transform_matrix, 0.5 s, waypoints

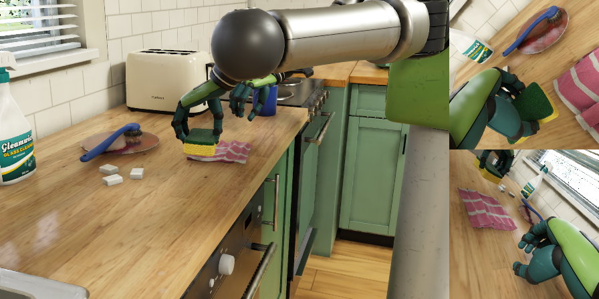R 517 -19 54, 14 39 -91, 32 85 41, 24, tips 15 28 124, 21 67 125, 4 66 125, -12 67 122, -27 69 109. L 448 291 80, -1 0 -100, -95 -32 1, 47, tips 16 -13 125, 21 -75 126, 4 -74 126, -13 -70 122, -27 -70 109. Camera -150 1097 391, 52 -79 -32, -83 -55 1
right matrix: -0.935 0.324 0.144 0.517 0.354 0.851 0.387 -0.019 0.003 0.413 -0.911 0.054; gripper: 0.024; thumb: 0.015 0.028 0.124; index: 0.021 0.067 0.125; middle: 0.004 0.066 0.125; ring: -0.012 0.067 0.122; little: -0.027 0.069 0.109
left matrix: 0.316 -0.949 -0.010 0.448 -0.949 -0.316 -0.003 0.291 -0.001 0.010 -1.000 0.080; gripper: 0.047; thumb: 0.016 -0.013 0.125; index: 0.021 -0.075 0.126; middle: 0.004 -0.074 0.126; ring: -0.013 -0.070 0.122; little: -0.027 -0.070 0.109

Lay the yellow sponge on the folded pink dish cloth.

right matrix: -0.935 0.323 0.144 0.517 0.354 0.851 0.388 -0.019 0.003 0.414 -0.910 0.054; thumb: 0.015 0.027 0.124; index: 0.021 0.066 0.125; ring: -0.012 0.066 0.122
left matrix: 0.345 -0.939 -0.009 0.480 -0.939 -0.345 -0.004 0.182 0.000 0.010 -1.000 0.066; gripper: 0.032; thumb: 0.015 -0.019 0.124; index: 0.021 -0.073 0.126; middle: 0.004 -0.071 0.125; ring: -0.012 -0.068 0.121; little: -0.027 -0.071 0.109
